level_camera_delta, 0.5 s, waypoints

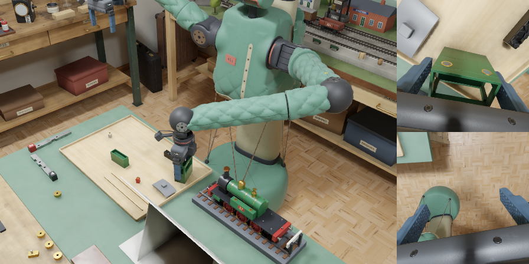R -407 717 1726, 0 100 0, -79 0 61, 110. L -47 999 1127, 0 100 0, 35 0 94, 92. Base. Camera 1047, 0 60 80, 100 -1 0

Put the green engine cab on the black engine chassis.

R500499500500500500500 L500502500500499500472 B500499500
